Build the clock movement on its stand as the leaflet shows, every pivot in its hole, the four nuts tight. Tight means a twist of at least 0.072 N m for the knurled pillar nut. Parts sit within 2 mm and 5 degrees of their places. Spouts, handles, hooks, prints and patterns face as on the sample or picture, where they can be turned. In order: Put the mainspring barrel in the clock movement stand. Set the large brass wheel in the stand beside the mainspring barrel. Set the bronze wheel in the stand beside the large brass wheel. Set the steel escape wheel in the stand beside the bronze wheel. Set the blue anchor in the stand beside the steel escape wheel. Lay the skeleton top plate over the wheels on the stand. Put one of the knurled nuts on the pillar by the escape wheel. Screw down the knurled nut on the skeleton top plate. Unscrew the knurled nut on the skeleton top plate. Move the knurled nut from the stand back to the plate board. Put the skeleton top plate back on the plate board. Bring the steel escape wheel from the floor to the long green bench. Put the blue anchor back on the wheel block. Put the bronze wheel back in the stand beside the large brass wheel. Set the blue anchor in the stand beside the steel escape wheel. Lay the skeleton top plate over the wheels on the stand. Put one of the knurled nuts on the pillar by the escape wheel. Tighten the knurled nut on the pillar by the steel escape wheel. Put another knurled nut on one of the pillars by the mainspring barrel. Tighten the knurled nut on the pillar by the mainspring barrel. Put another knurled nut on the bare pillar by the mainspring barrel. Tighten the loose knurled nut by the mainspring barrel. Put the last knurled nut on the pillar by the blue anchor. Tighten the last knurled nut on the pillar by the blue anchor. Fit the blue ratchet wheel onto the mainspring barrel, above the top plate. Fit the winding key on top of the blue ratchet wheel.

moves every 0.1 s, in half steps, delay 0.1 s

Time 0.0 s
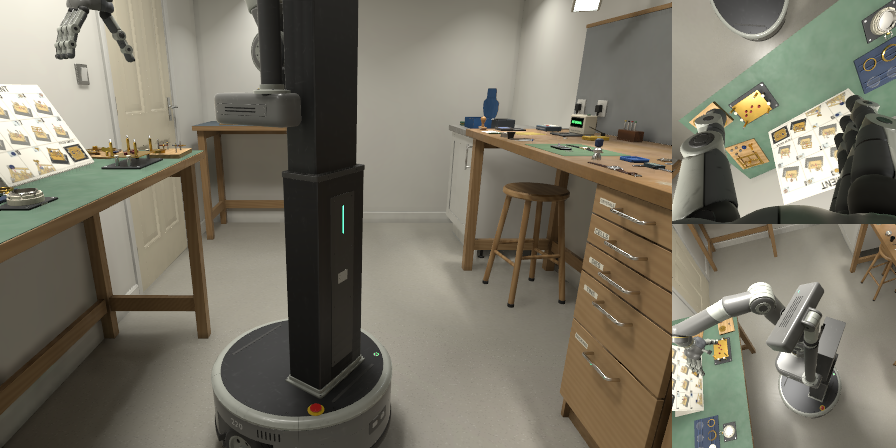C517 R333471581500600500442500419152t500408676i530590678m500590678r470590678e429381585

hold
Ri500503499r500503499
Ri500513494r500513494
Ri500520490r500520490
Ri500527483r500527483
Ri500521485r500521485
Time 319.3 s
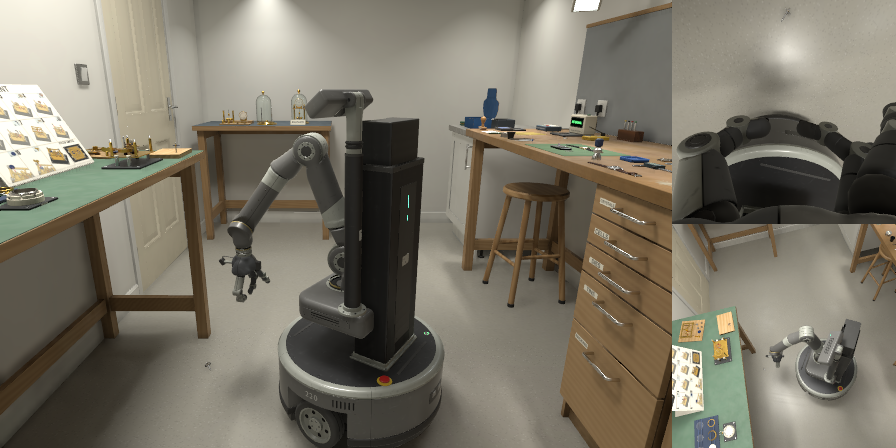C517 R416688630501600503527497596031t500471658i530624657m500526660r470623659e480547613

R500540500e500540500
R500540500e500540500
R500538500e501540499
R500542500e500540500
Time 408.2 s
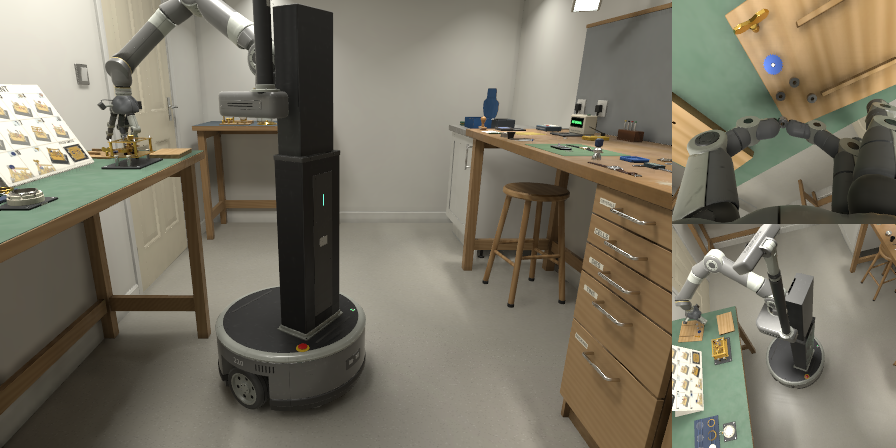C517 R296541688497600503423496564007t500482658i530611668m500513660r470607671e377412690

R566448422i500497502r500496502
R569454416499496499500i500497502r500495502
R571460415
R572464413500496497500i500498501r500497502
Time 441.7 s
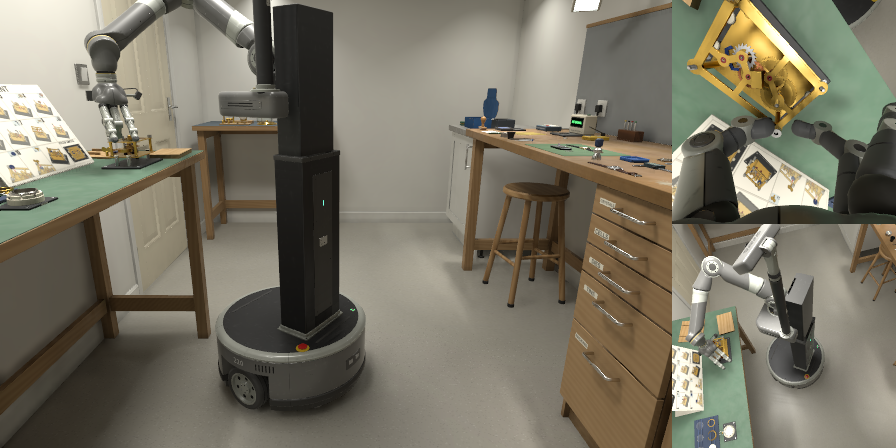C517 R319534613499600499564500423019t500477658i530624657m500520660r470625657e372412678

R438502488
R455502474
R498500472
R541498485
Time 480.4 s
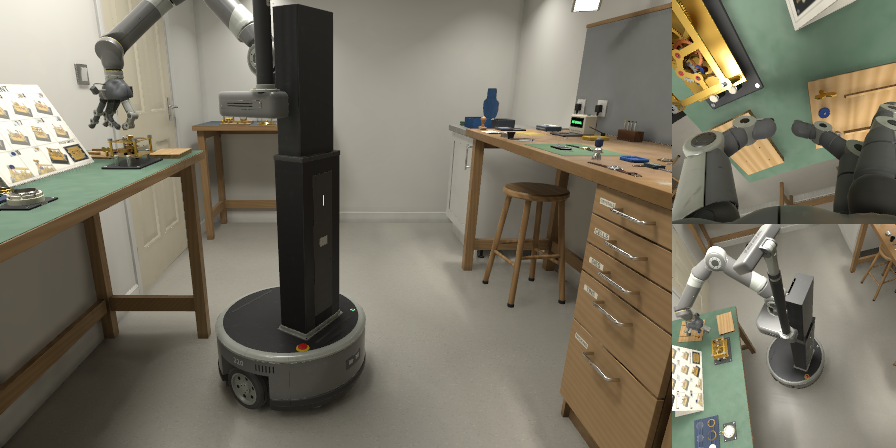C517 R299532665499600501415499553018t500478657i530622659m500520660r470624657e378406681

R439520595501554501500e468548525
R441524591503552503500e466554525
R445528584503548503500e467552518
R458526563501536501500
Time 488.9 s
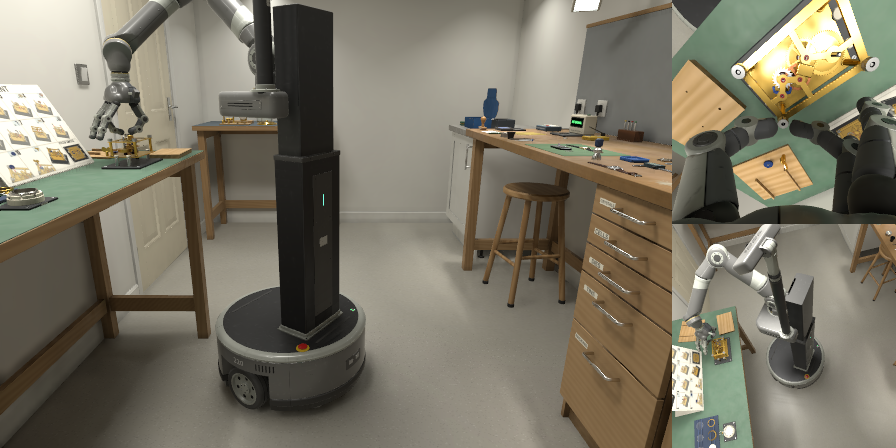C517 R316533641498600497436497423016t500479658i530606671m500518660r470605671e383403684

Ri500514490r500516489
R490504507501500499500i500511491r500512491
R480508514504500496500i500505496r500508494
R482508507i500505496r500504496
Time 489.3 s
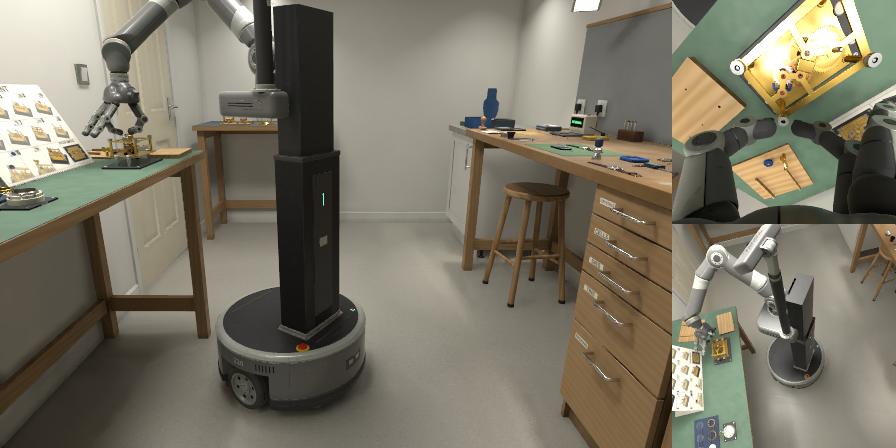C517 R313534643499600499436499423017t500478658i530619662m500519660r470622659e381405684

R489504494i500505496r500503498
R512498475501500501500i500503497
R533498454
R539500471
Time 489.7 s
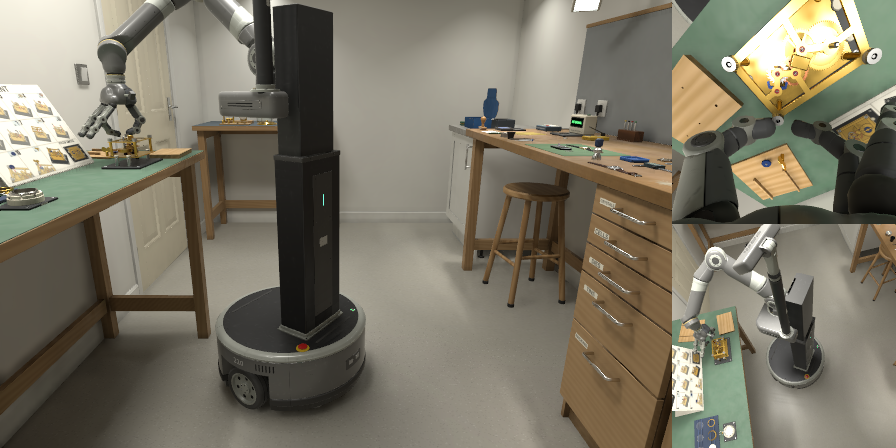C517 R315534639500600500436499423020t500475659i530623658m500519660r470625657e380404681

R525502509i500501499
R499502548t500502499
R472500560
R466500528
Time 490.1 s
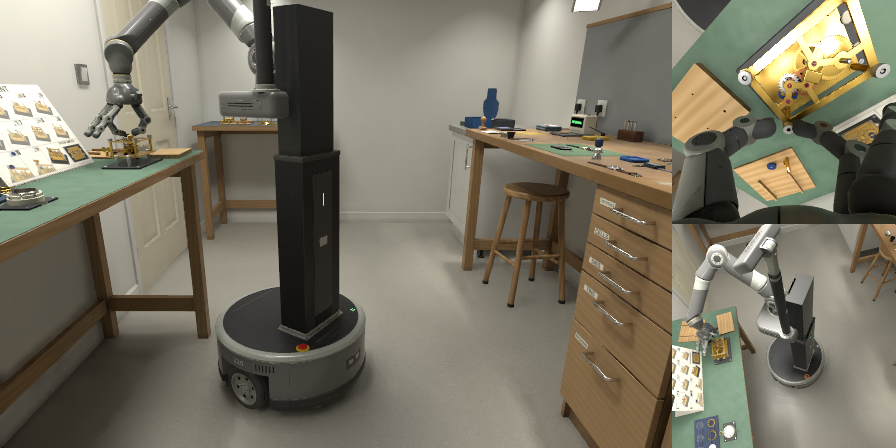C517 R315534645499600499436499423021t500478658i530624657m500523661r470625657e382403684

R473502484
R501500449
R531498440e498492477
R539498471t500501500
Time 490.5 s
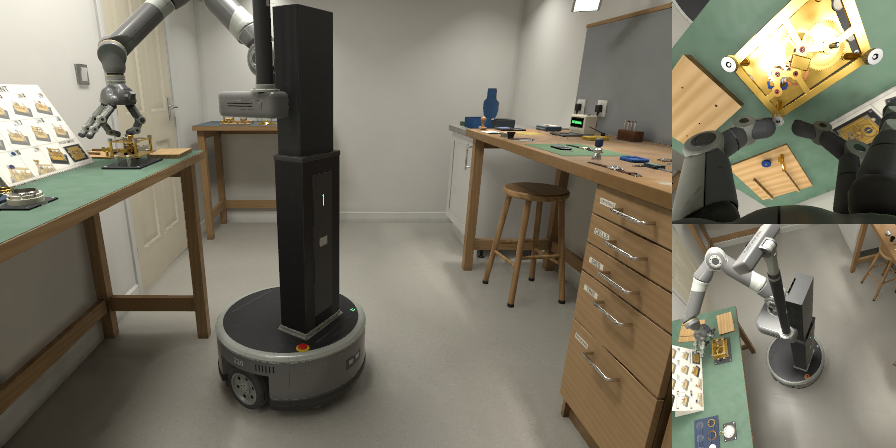C517 R316535638500600500436500423021t500475659i530624657m500520660r470625657e380404681

R525502512t500504499
R496502548
R472498560t500501500
R466500528
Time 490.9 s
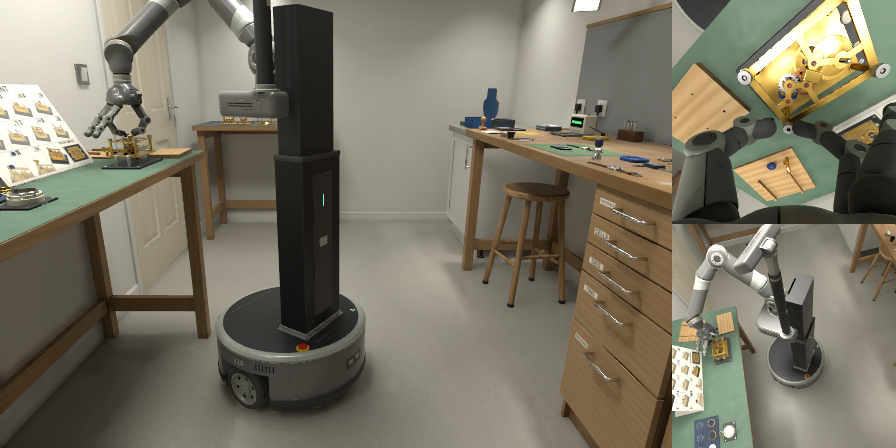C517 R315534645499600499436499423021t500478658i530624657m500523661r470625657e382403685

R475502483
R501500449
R531500443
R539498471
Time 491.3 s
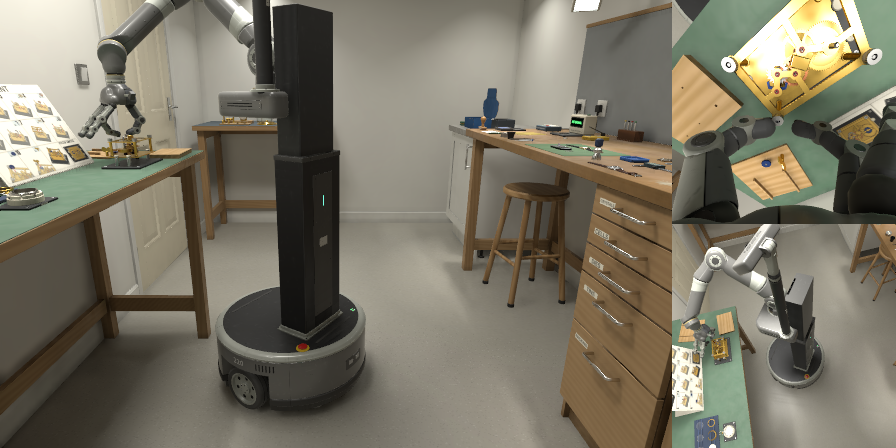C517 R316535639500600500436500423021t500475659i530624657m500520660r470625657e380404681

R525500509t500504498
R496502548
R471500562
R466500528
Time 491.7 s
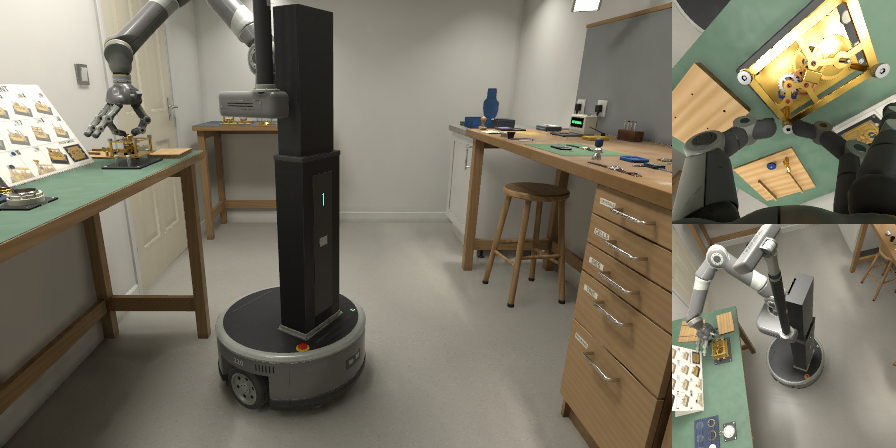C517 R315534645499600499436499423020t500479658i530624657m500523661r470625657e382403684

R476502484
R501500449e485506481
R529500441
R539500471t500501500
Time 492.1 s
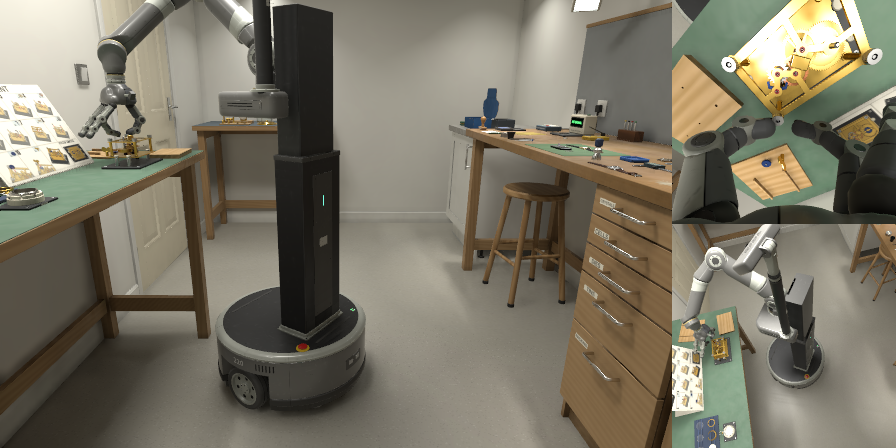C517 R315535639500600500436500423021t500475658i530624657m500520660r470625657e380404681

R525500509
R498500547
R472500560
R466500528
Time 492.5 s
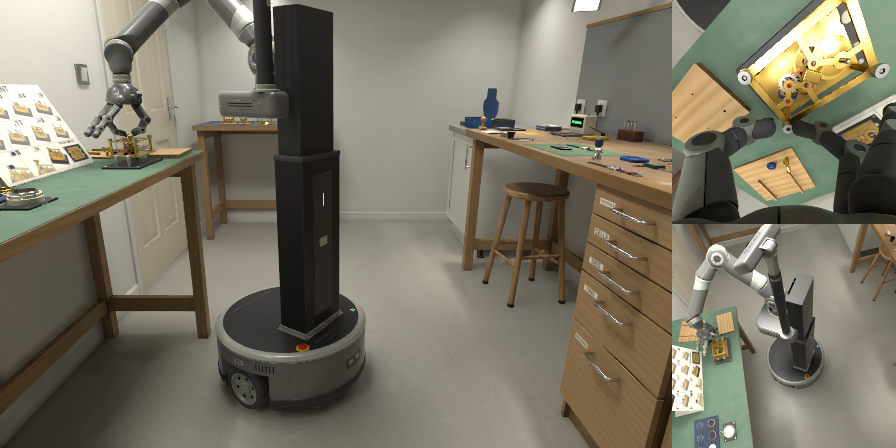C517 R315534645499600499436499423021t500478658i530624657m500523661r470625657e382403684

R473502484m500496499
R502500451m500499500
R531500443
R537498472
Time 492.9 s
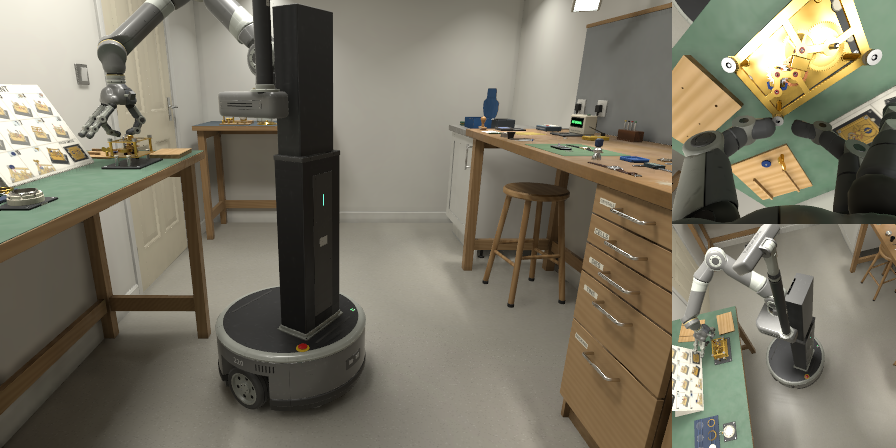C517 R316535639500600500436500423021t500475659i530624657m500520660r470625657e380404681

R524502510t500504499
R498502547t500502499
R472500560e499516534
R466500528
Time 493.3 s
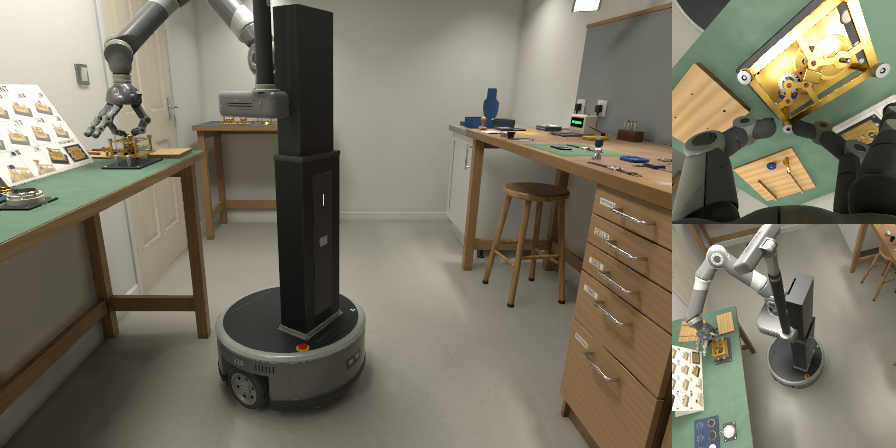C517 R315534645499600499436499423021t500478658i530624657m500523661r470625657e382403684

R475502485
R501500449m500499499
R531498440
R539498471
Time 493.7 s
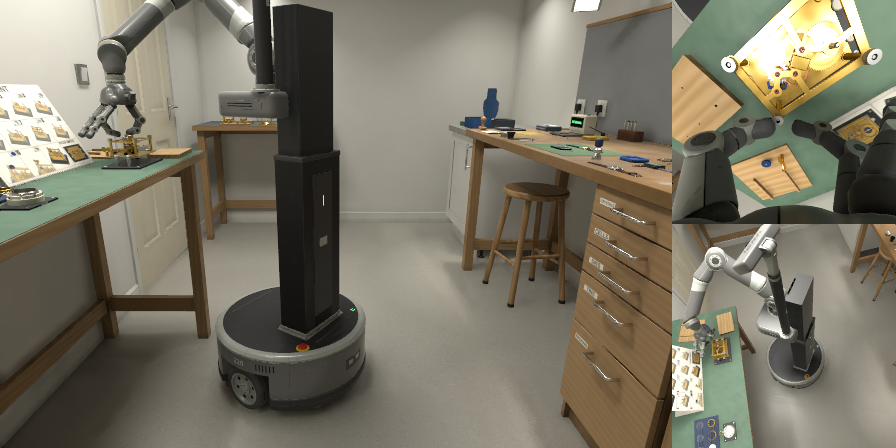C517 R316535639500600500436500423021t500475659i530624657m500520660r470625657e380404681

R524502510t500504499
R496502548
R472500560t500501500
R466500528
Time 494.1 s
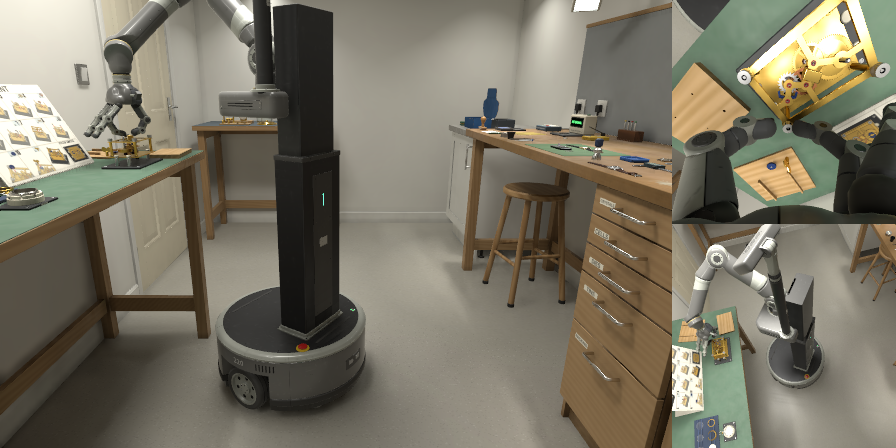C517 R315534645499600499436499423020t500479658i530624657m500523661r470625657e382403684

R476502484m500496499
R501500449m500499500
R529498441
R539498471
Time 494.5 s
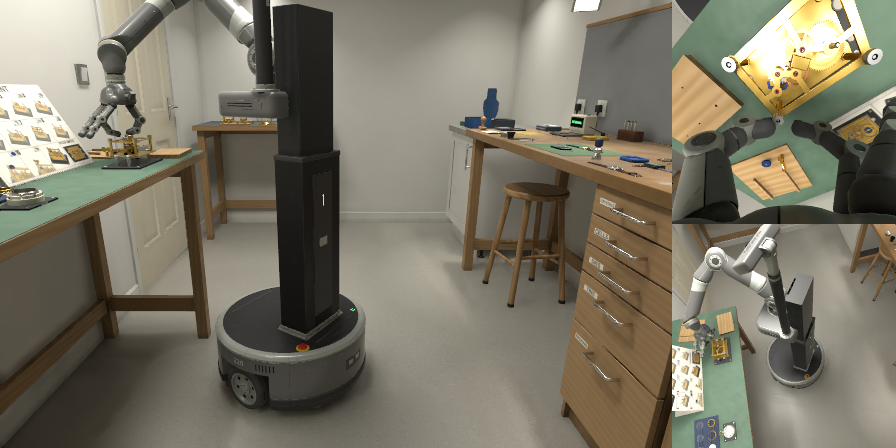C517 R315535639500600500436500423021t500475659i530624657m500520660r470625657e380403681

R525502509e515492513
R498502547
R472500563
R474500545
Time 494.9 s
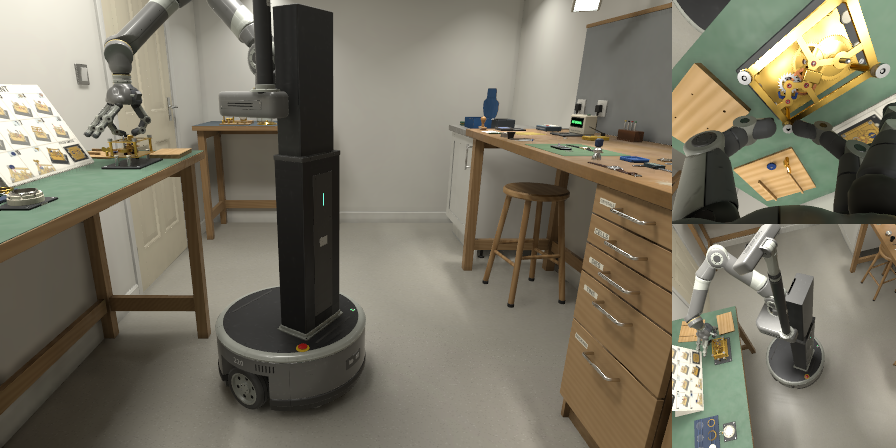C517 R315534645499600499436499423021t500478658i530624657m500523661r470625657e382403685

Rm500496499
R499500501
Rm500499500
hold
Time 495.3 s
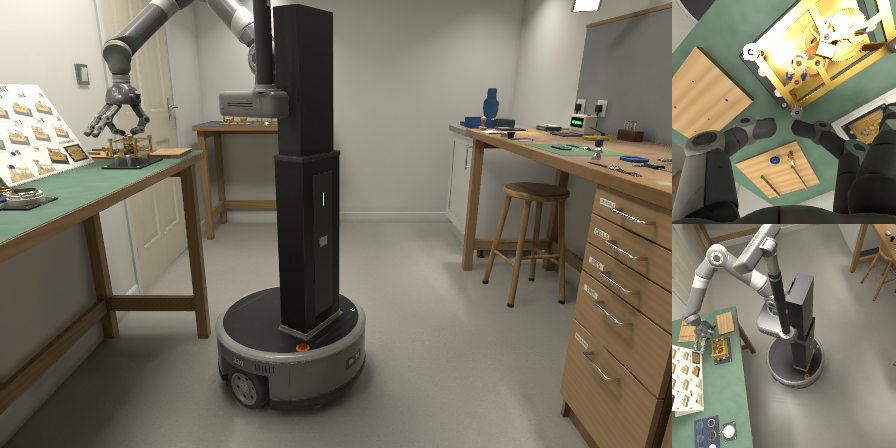C517 R314535647499600499436499423017t500479658i530624657m500519660r470625657e382404686

R492500486501500499500
R485500464
R502502448
R529500444
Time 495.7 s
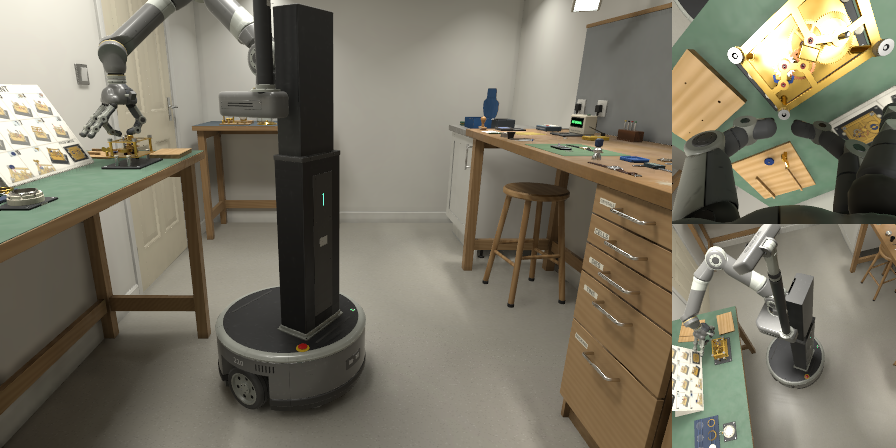C517 R313535641500600500436501423018t500477658i530624657m500519660r470625657e379405682

R539498471
R527502508
R498502547500502500500
R472500563
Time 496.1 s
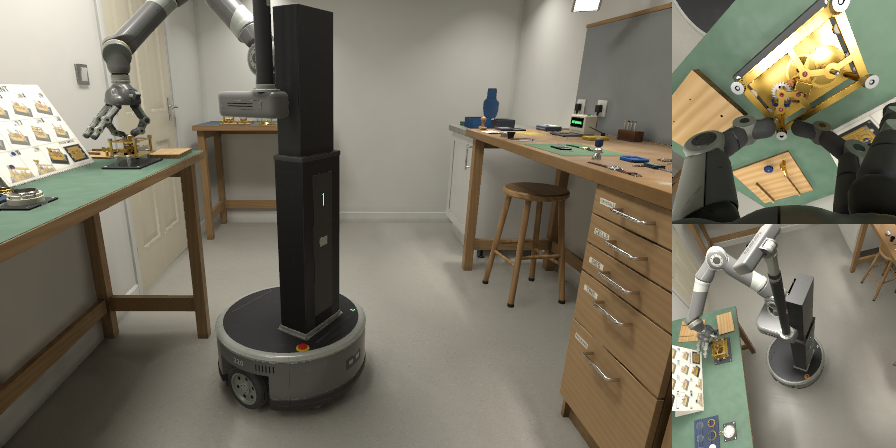C517 R318535642500600500436500423018t500478658i530624657m500520660r470625657e382402682

R466500528
R475502485e480518497
R501500449e485506481
R529498441e498490475
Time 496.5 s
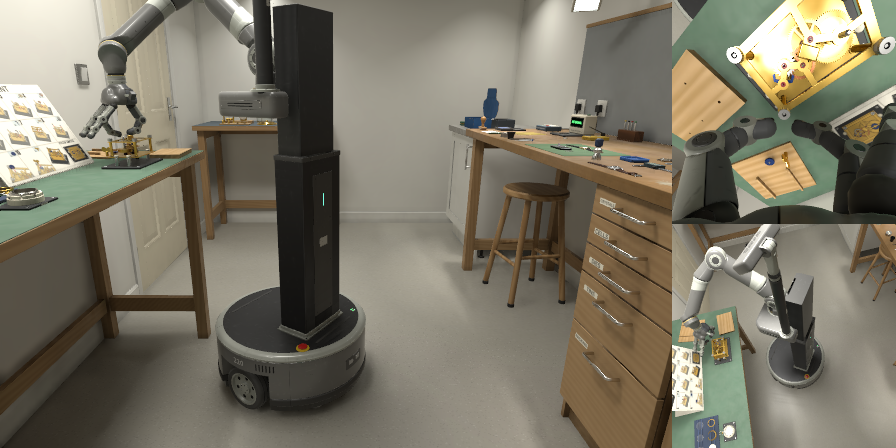C517 R313535641500600500435500424019t500477658i530624657m500520661r470625657e379405682

R537498472
R527502510
R498502547
R471500562
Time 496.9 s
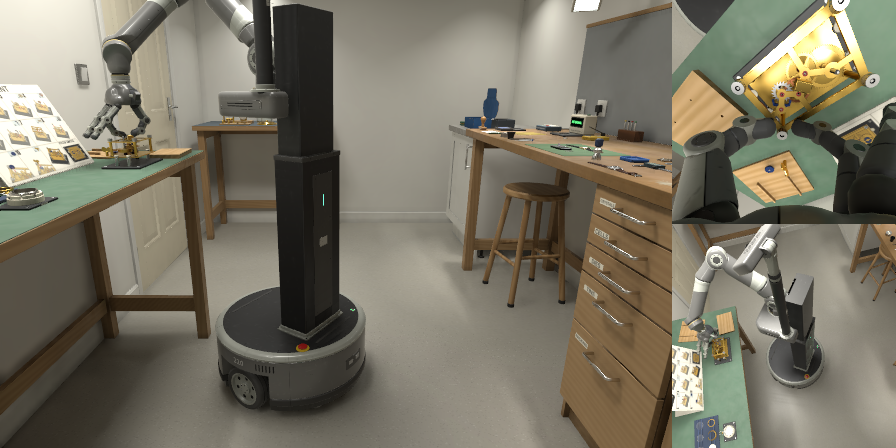C517 R318535642500600500436500423019t500478658i530624657m500520661r470625657e382403683

R466500528
R476502484
R501500449
R529500441
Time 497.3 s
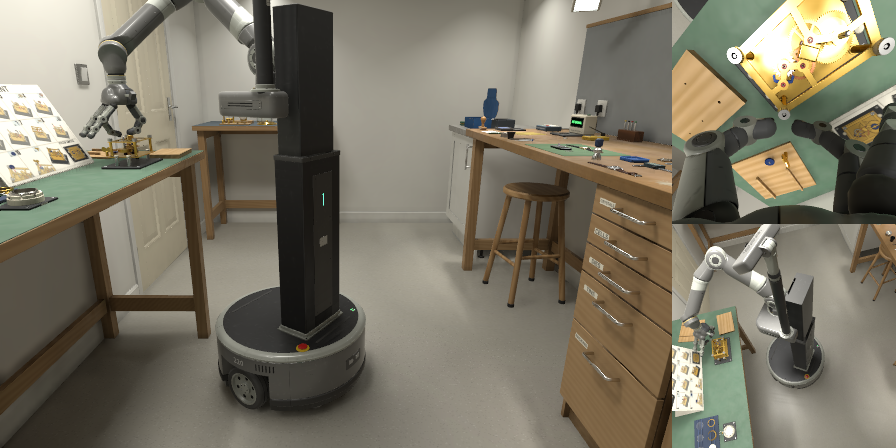C517 R313535641500600500435500424019t500477658i530624657m500519661r470625657e379405682

R537498472
R525502509
R498502547
R472500563
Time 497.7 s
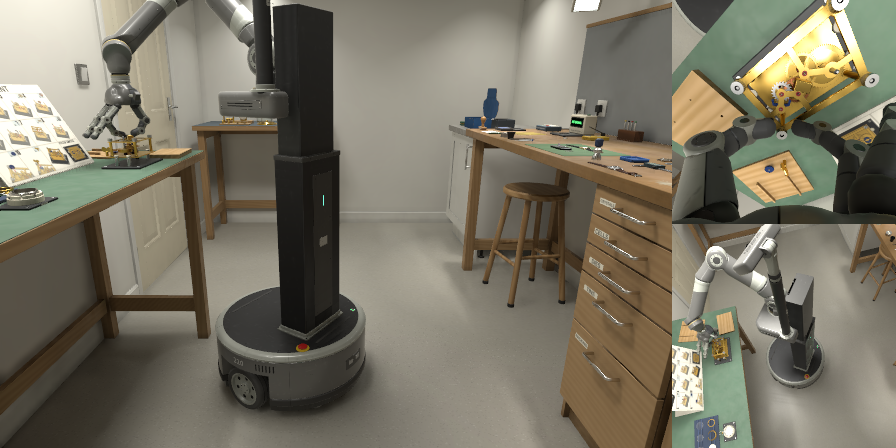C517 R318535642500600501436500423018t500478658i530624657m500520661r470624657e382402682

R466500528e487520518
R476502484
R501500449
R529498441
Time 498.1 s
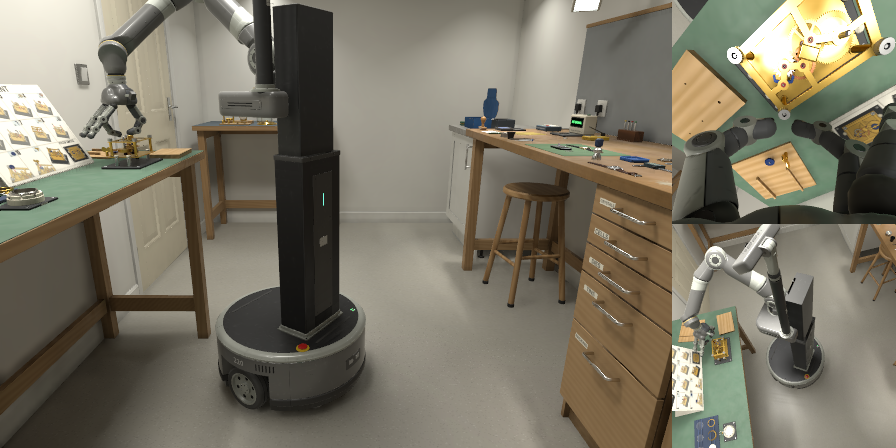C517 R313535641500600500435500424019t500477658i530624657m500519661r470624657e379405682

R537498472
R525502509
R498502547
R471500562
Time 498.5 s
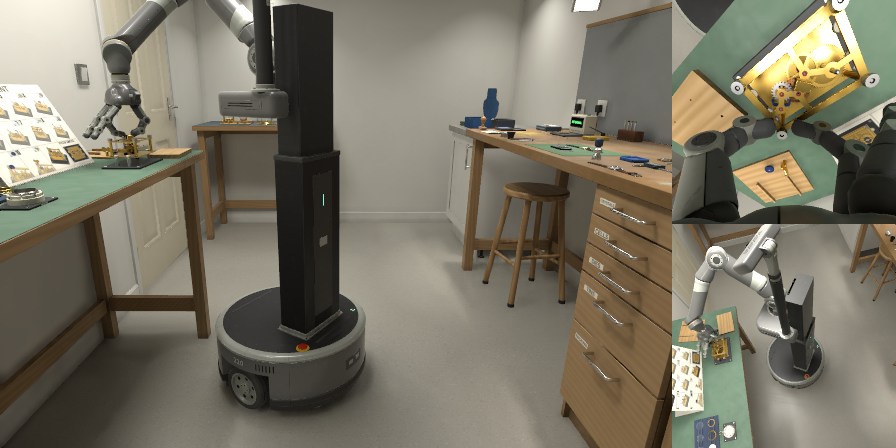C517 R318535642500600501436500423018t500478658i530624657m500520661r470624657e382402682

R466500528
R476502484
R502500448
R529498441
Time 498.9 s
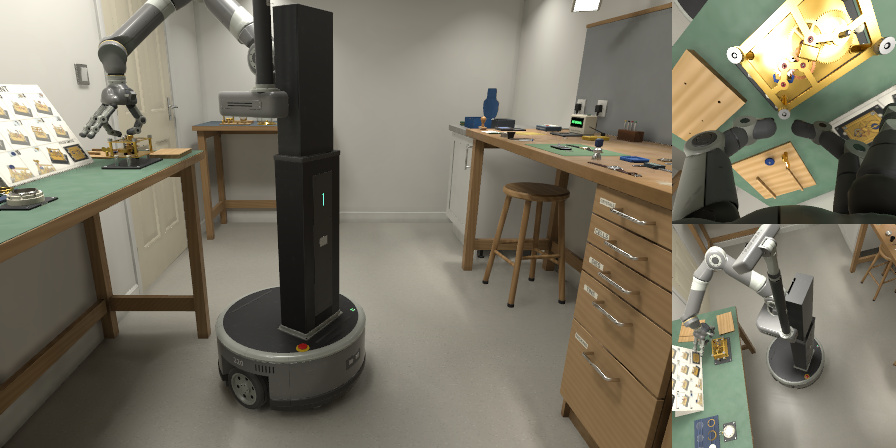C517 R313535641500600500435501424019t500477659i530624657m500519660r470624657e379405682

R536498471e510488493
R524502510
R499502548
R474500562
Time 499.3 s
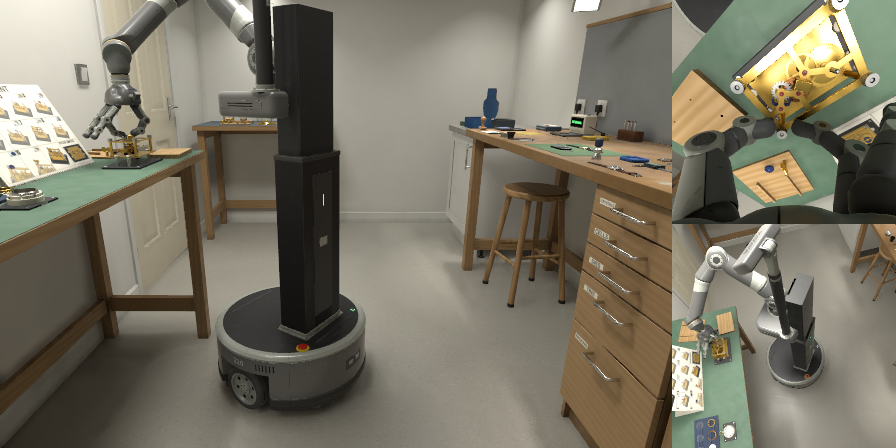C517 R318535642500600500436500423019t500478658i530624657m500520661r470624657e382403683

R466500528
R473504484
R501500449
R531498443
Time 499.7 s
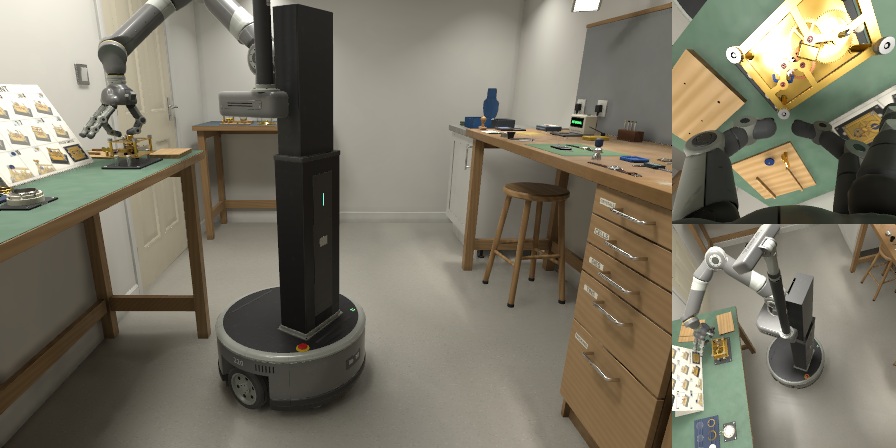C517 R313535641500600500435500424019t500477659i530624657m500520661r470624657e379405682

R539498471t500501499
R527502508t500504499
R498502547t500502499
R472500563
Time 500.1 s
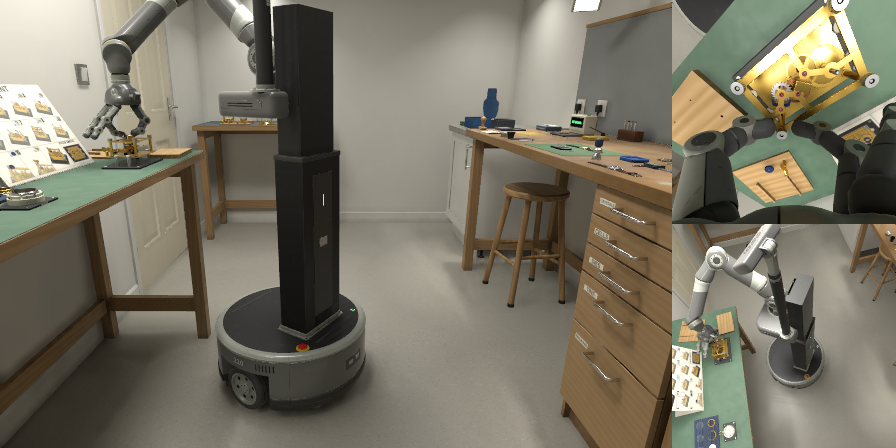C517 R318535642500600501436500423018t500478658i530624657m500520661r470624657e382402682

R466500528
R476502484e480518497
R501500449
R529498441
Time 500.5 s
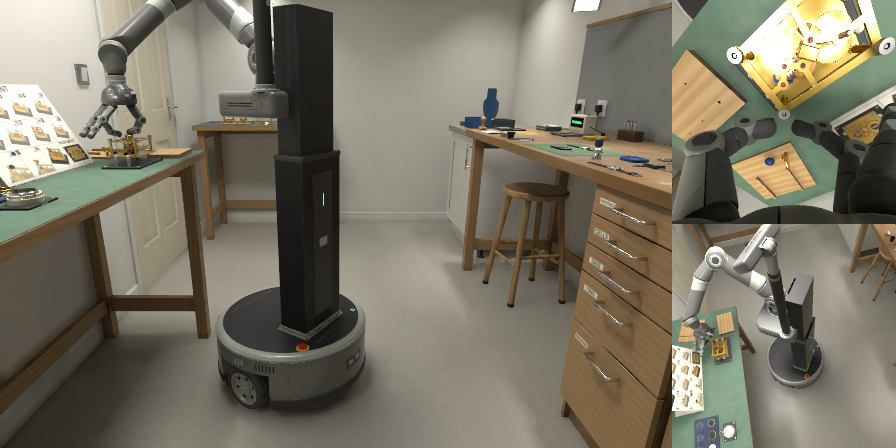C517 R313535641500600500435500424019t500477658i530624657m500519661r470624657e379405682

R537498469
R525502509
R498502547
R472500563
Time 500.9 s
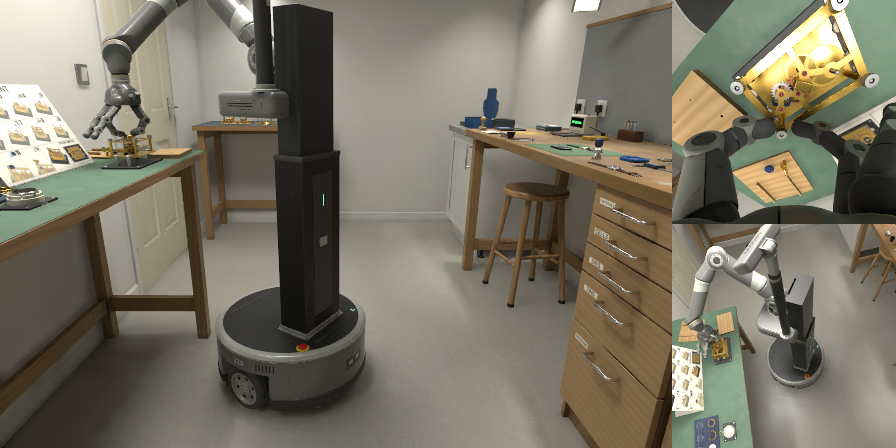C517 R318535642500600500436500423018t500478658i530624657m500520661r470624657e382403682

R467500532
R477502494
R498502472
R517502472
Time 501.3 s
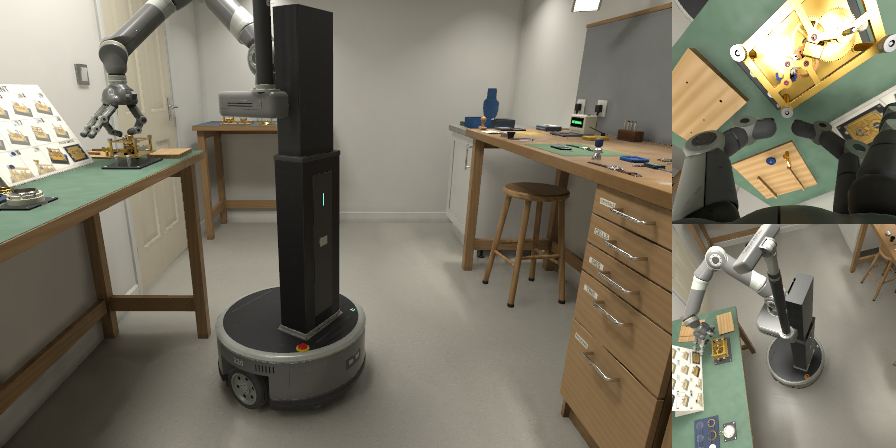C517 R313535643500600500436500424018t500478658i530624657m500519661r470624657e380405683

R517500483
hold
hold
hold
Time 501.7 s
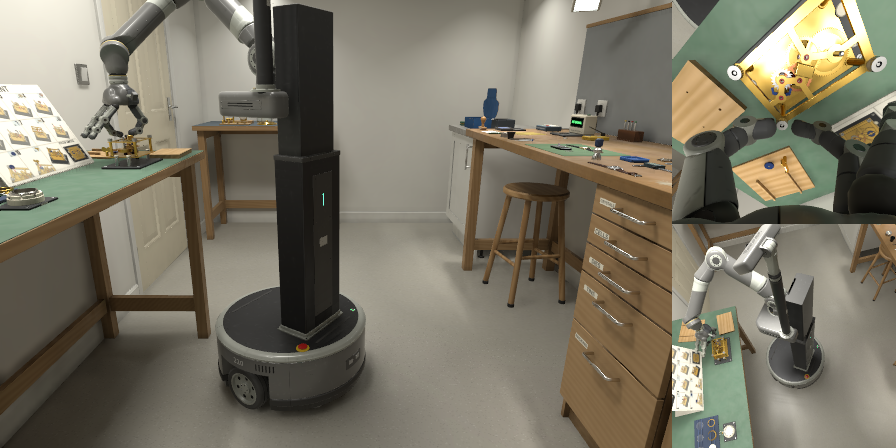C517 R315535641500600500435500424017t500478658i530624657m500519660r470624657e380404682

R501500501t500502500m500497499
Rt500504500m500494499
Rt500504500m500495500
Rt500499500m500495500
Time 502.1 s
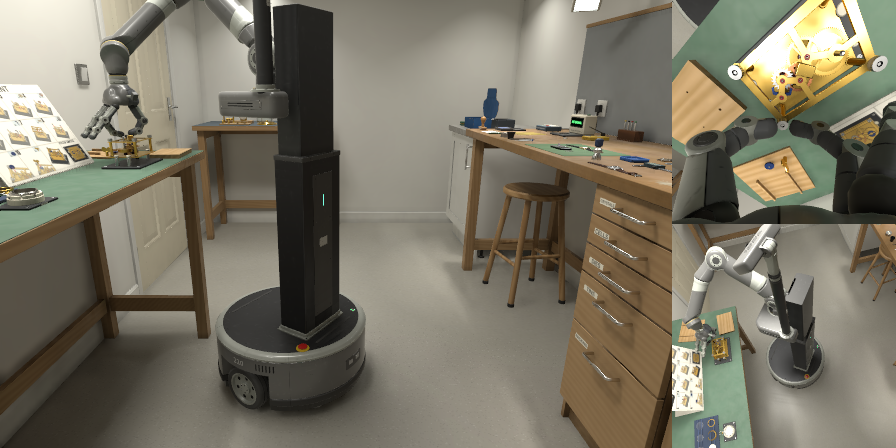C517 R315535641500600500435500424011t500481658i530624657m500515660r470624657e380404682

Rt500500499m500499499
Rt500506496i500496504m500490494r500497503
Rt500512493i500493506m500483489r500493506
R500500500t500514493i500493506m500480488r500493506
R500500500500502500500t500512494i500492506m500482489r500492506
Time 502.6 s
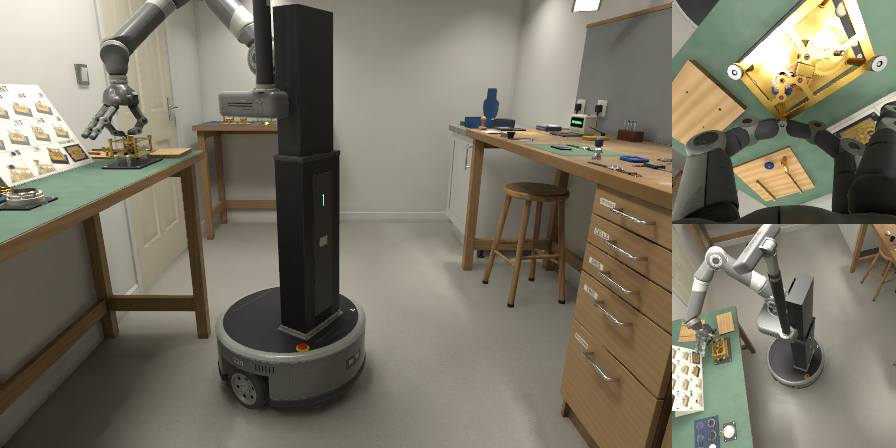C517 R315535641500600500435500424008t500482657i530620661m500513659r470620661e380404682

R500500500500534500500t500513493i500492506m500480488r500492506
R500502500500576500500t500514493i500492506m500478487r500492506e500494486
R499502501500598500500i500492505r500492505
R499502501499602499500i500492505r500493505
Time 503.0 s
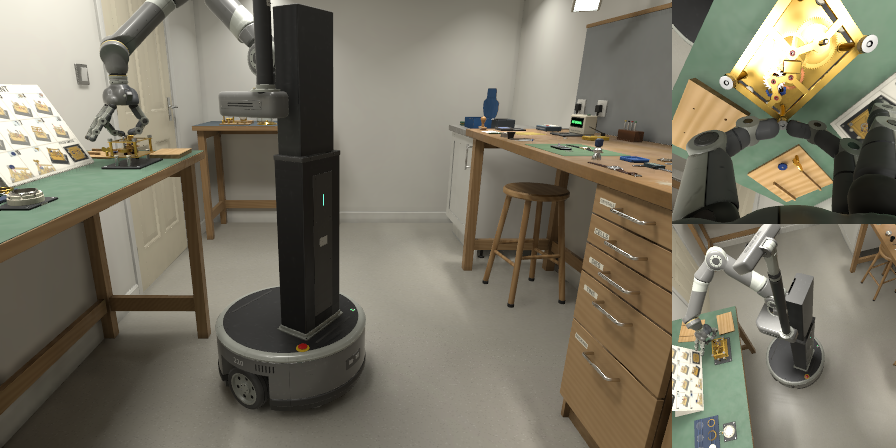C517 R315535641500600500412500453007t500482657i530611668m500513659r470611668e381402679

R499504501500602500500
R500504500500602500500t500514492i500493504r500496503
R500504500500602500500r500501499
R499504501500600500500
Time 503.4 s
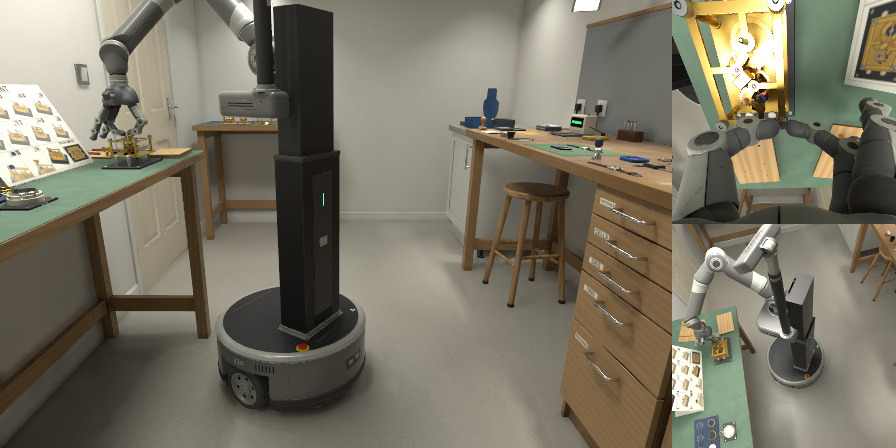C517 R315535642501600500404501529007t500482657i530602673m500513660r470605672e381399672

R499506501500568500500i500497501m500478486
R499506501500526500500
Ri500497501
Ri500496501
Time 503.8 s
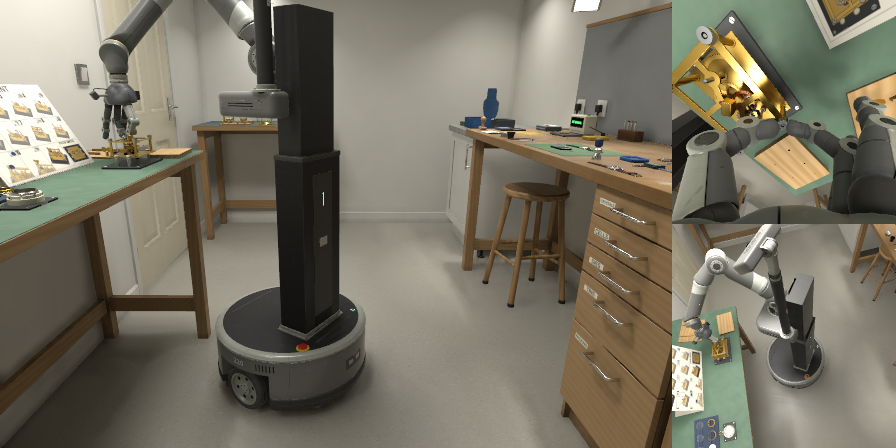C517 R315535642501600499423501564007t500482657i530598675m500513660r470603673e382398669

R500500500
hold
hold
hold
Rt500513493m500479486
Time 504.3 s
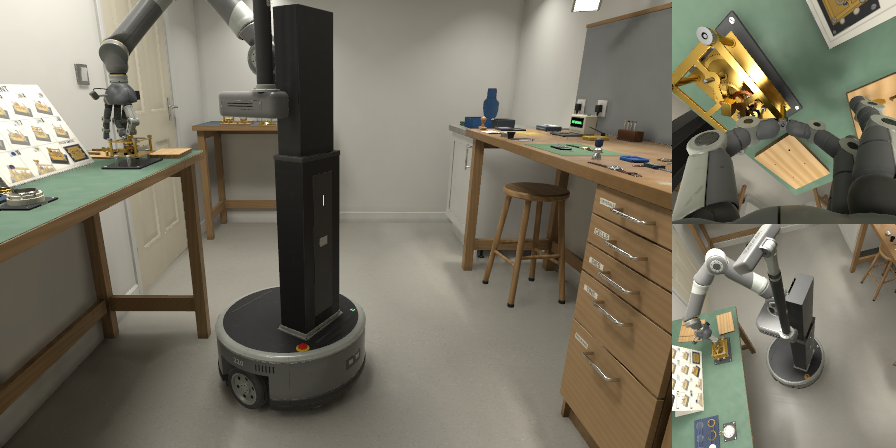C517 R315535642501600500423501564007t500482657i530594676m500513660r470603674e382398669

Rt500506497m500489494r500502499
Rt500499500m500499500r500501500
Rt500498500m500502500
Rt500497500m500503500
R500502500t500496500m500505500r500499501
Ri500504498m500505500r500501499
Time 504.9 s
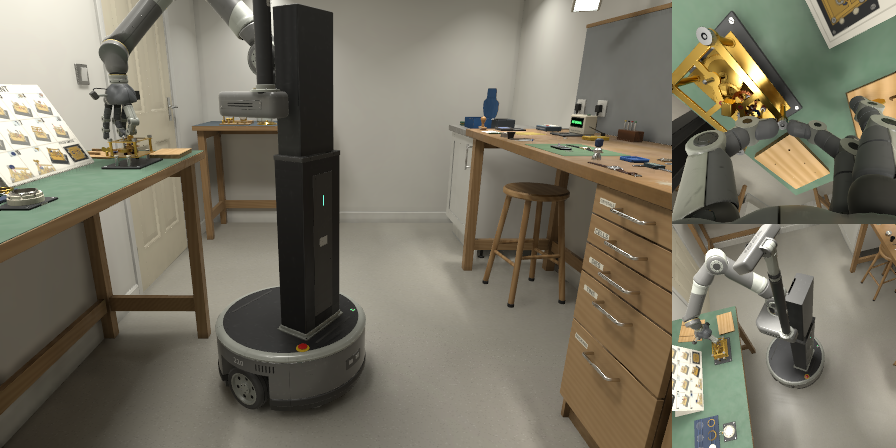C517 R315535642501600500423501564011t500480657i530594676m500515660r470603673e382398669

Ri500516492m500504500r500511493
Ri500520489r500516488
Ri500516490r500515489
Rt500500501i500514490r500509493
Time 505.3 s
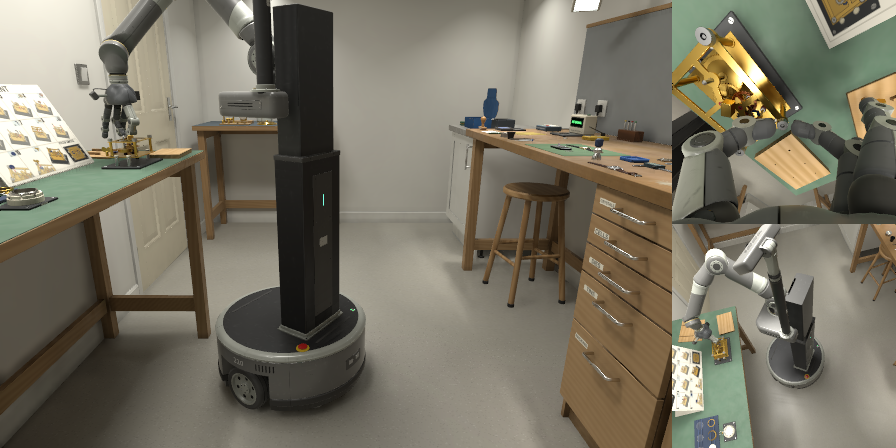C517 R315535642501600500423501564018t500478657i530611668m500519660r470613667e382398669

Ri500510492r500509493
Ri500508494
Rm500501500r500504496
R500492500t500494500i500502498m500506500r500504496
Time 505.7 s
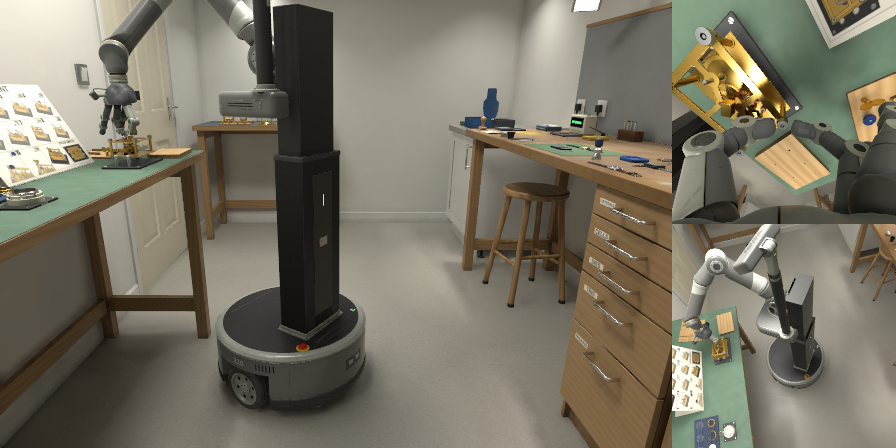C517 R315535642501600500423501564018t500478658i530623658m500519660r470621661e382398669

R499482501r500505496
R491476511501496501500i500501499
R480478522501490501500t500498500
R464486540500480500500r500501499
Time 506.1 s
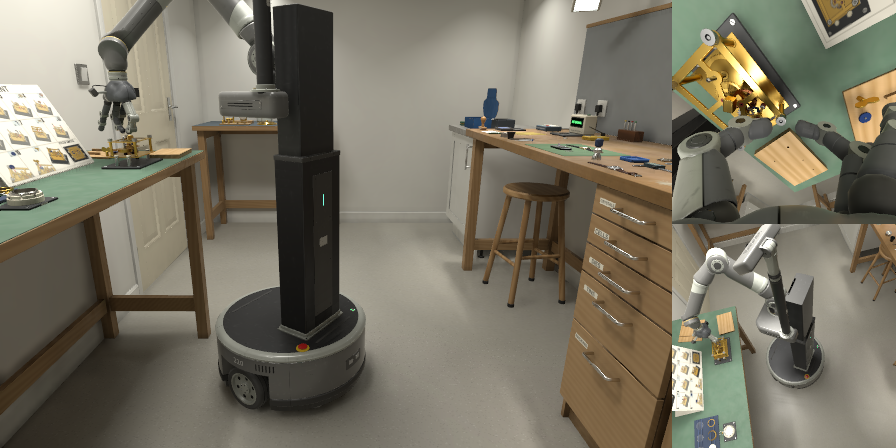C517 R314531643500600500422500562029t500473658i530625657m500525660r470624657e384397670

R447496560500468500500
R434508575501462501500
R428518584500458503500
R428524584500458503500
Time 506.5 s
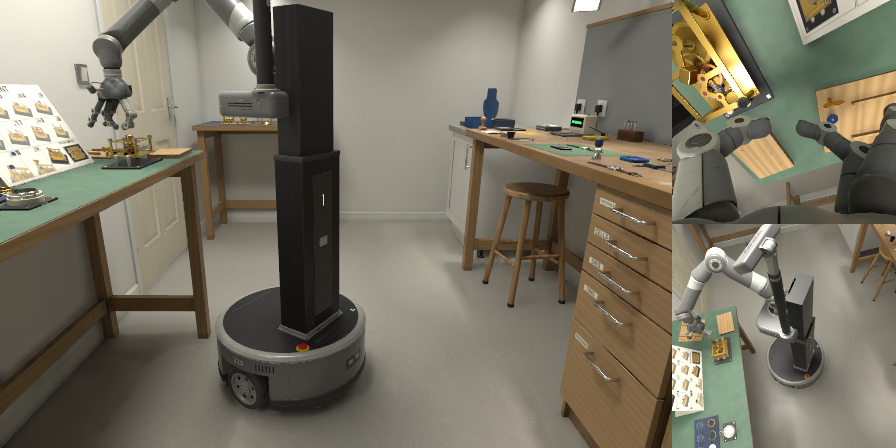C517 R301531657499600500409499541030t500472658i530625657m500525660r470625657e378405678

R429530582501460504500
R441536566501466504500e468558539
R457538547503474503500e474550531
R475534529503484503500e483534517
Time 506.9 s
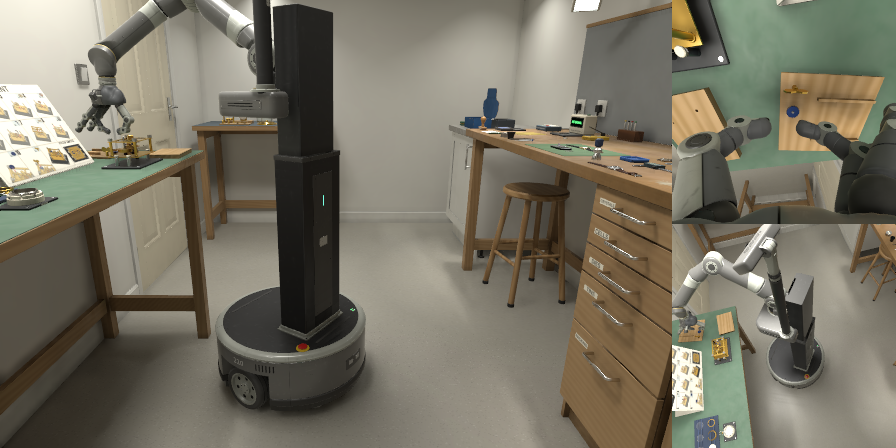C517 R287538673498600500401498513030t500472658i530625657m500525660r470625657e371418687

R490526510
R497516500
hold
hold
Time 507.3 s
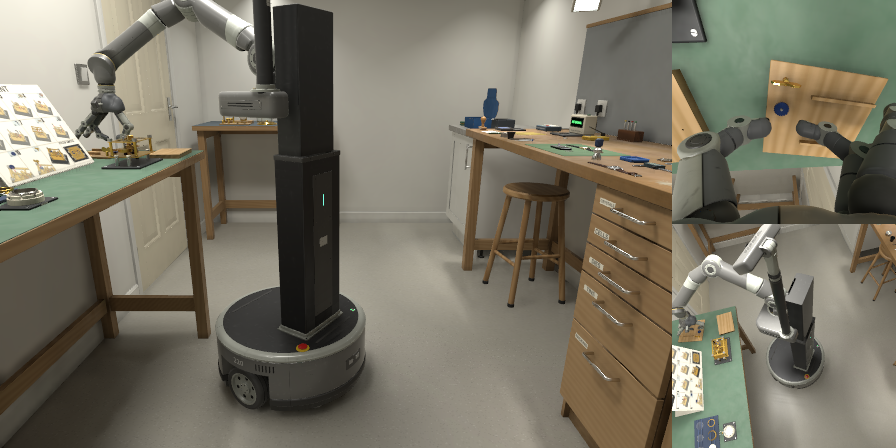C517 R285543676497600500400497509030t500472658i530625657m500525660r470625657e369421688

hold
R503514500
R503530500
R501538501
